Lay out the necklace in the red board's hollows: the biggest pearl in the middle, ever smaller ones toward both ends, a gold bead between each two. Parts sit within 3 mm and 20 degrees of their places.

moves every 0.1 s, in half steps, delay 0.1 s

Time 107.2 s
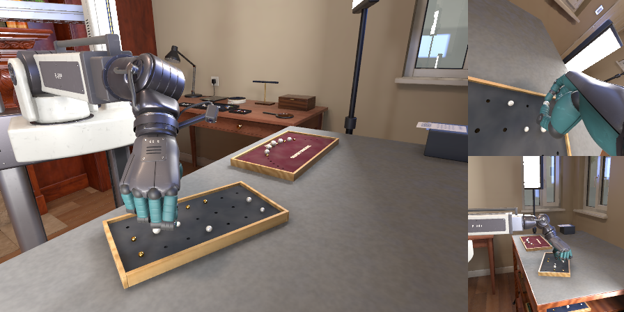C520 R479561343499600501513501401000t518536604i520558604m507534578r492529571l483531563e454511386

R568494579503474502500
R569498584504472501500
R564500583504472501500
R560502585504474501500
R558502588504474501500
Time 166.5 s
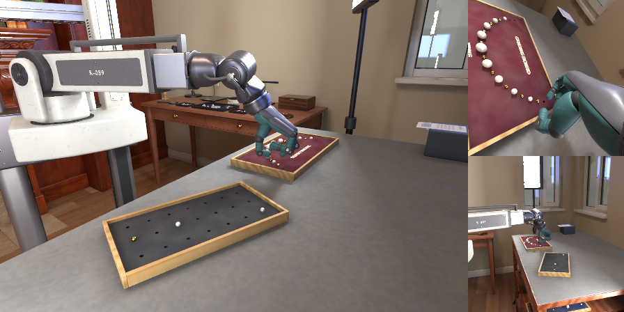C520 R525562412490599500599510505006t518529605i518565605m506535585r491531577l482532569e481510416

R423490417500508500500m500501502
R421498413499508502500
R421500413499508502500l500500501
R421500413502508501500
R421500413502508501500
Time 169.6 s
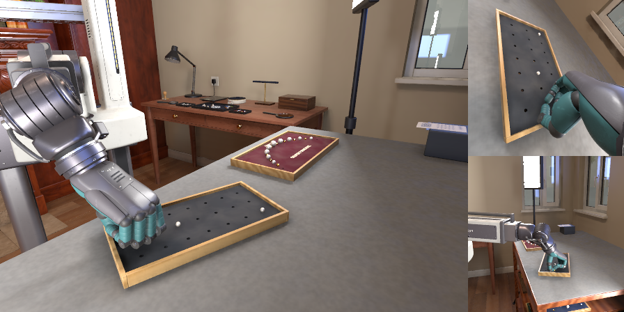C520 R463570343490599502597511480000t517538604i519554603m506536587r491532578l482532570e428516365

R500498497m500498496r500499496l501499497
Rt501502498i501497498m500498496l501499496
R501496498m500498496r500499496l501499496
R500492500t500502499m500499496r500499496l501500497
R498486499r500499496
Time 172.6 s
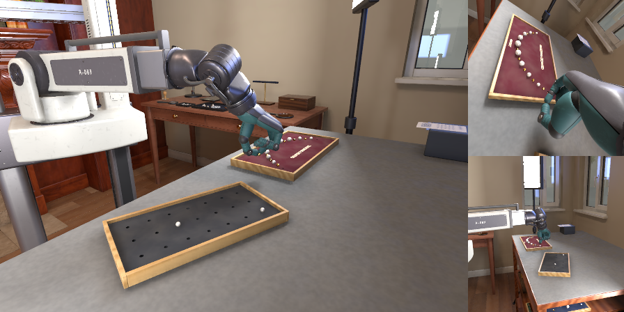C520 R518559410494600499590505543000t518538604i520554603m506534578r492530571l483531563e475509406

R566500577502478497500
R566500577502480497500
R566500577502480497500
R566500577502478497500
R568500576502478497500
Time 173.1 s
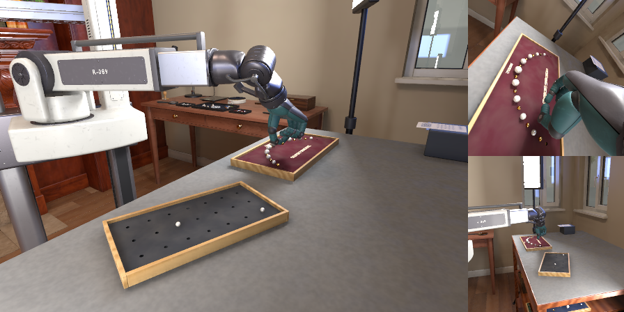C520 R535560431496600499580504560000t518538604i520554603m506534578r492530571l483531563e493509419

R568500576502480497500
R566498577502480497500
R566498577502480497500
R566500577502478497500
R566502575502478497500
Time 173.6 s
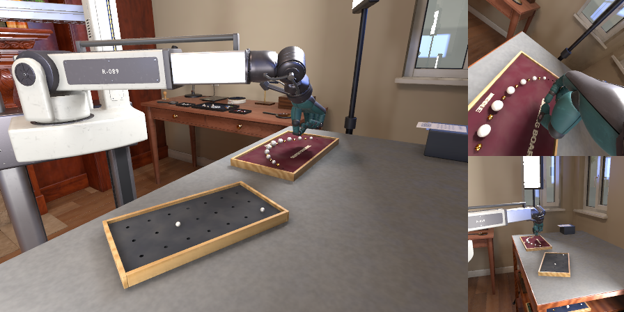C520 R553560453498600499567502574000t518538604i520554603m506534578r492530571l483531563e514509433

R561506568502480497500
R553514559502482497500
R537524544502484497500
R521530524501486498500
R510530510501492498500
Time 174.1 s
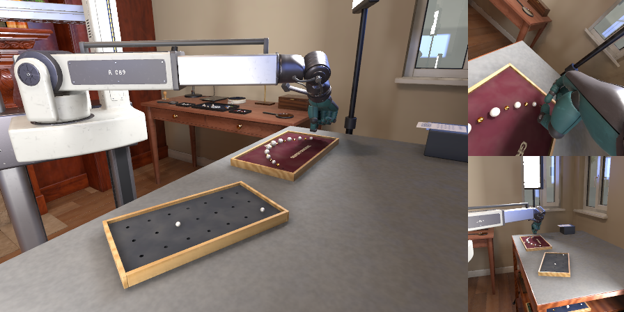C520 R568563470500600500553500585000t518538604i520554603m506534578r492530571l483531563e531512445

R504526501
R500520497
R498512496
R498506496
hold
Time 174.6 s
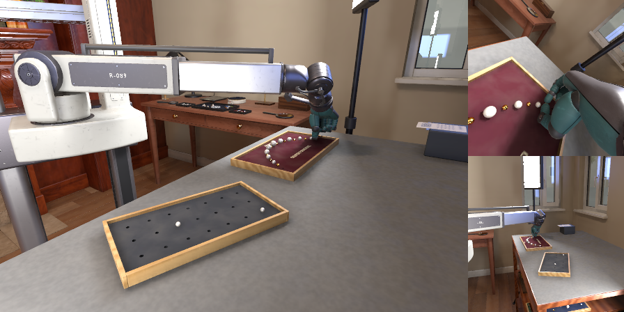C520 R569569472500600500550500587000t518538604i520554603m506534578r492530571l483531563e533518446

R500500497
hold
hold
hold
R501498496
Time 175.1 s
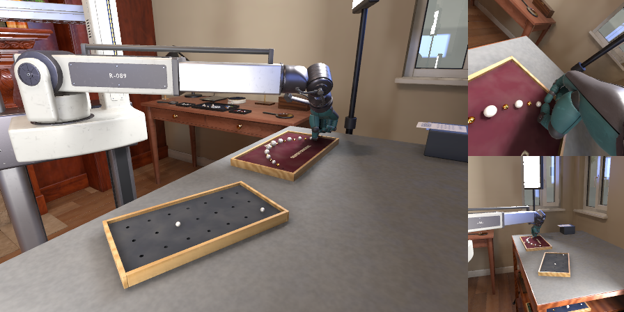C520 R569569471500600500550500587000t518538604i520554603m506534578r492530571l483531563e533518446

hold
hold
hold
R500500497t500501500i500498499r500500499l501500500
Rt500500499i500499500r500500499l499500500
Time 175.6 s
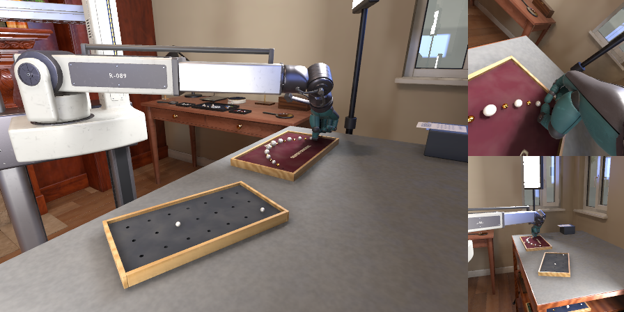C520 R569569471500600500550500587000t518538604i520554603m506534578r492530571l483531563e533518446

R501500496t500499500i500501500r499500500l500500501
Rr499500500l500500501
R500500497t500498500i500502500r501500500l501500500
Rr501500500
Rm500500501
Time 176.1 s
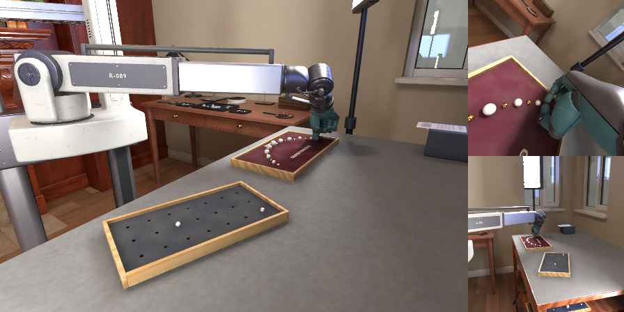C520 R569570471500600500550500587000t518537604i520555603m506534578r492530571l482531563e534518445

R501488498t500496501i499505502m500501504r499501503l500501502
R500476497t500493502i498508502m500502506l500501504
R491464485500508500500t500494501i498508501m500502506r499500504
R482456468499518502500t500498499m500501503r500501503
R468460440499528502500m500501502l500501502
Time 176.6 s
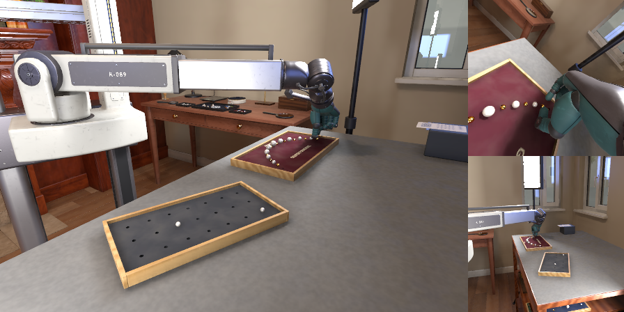C520 R569565470500600500552500586005t518530605i518563605m507535584r491531575l482532566e533515445

R458474414500532500500r500500502l500501502
R449490399502534501500m500500501l500500504
R446496397500534503500m500500501r500500501l500500503
R447500395499534502500
R449500397499534502500
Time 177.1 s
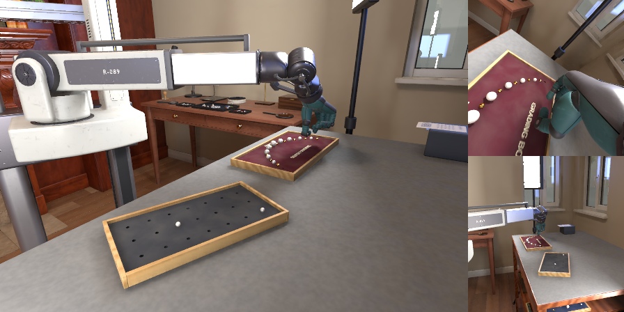C520 R558560449499600501574500568006t518530604i518565605m507536586r491531578l482532570e516510431

R448500398499534502500
R448498398498534503500
R446498397498534503500
R449500397499534502500
R449500397499534502500
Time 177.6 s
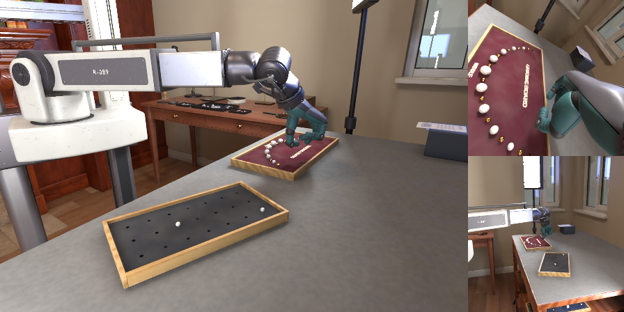C520 R544560422498600500591502542006t518530604i518565605m507536587r492532579l482532570e498509414

R447500395498534503500
R448500398498532503500
R448500398499532502500
R448500398499534502500
R447500395498534503500
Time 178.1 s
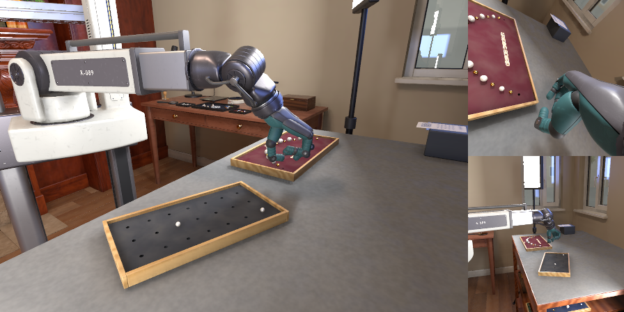C520 R531560396497600501599503513006t518530604i518565605m507536587r491532579l482532570e483509399

R447502395498534503500
R449504397499534502500
R453508410499532502500
R462514425498530503500
R475518450498526503500
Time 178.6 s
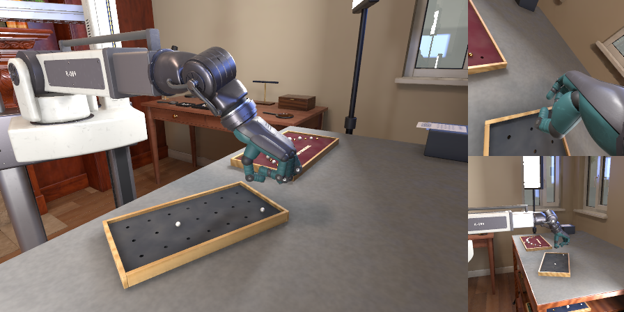C520 R517560370496600502598504482006t518530604i518565605m507536587r492532579l482532570e471510384

R487520472497522500500
R495516486497514500500
hold
hold
hold
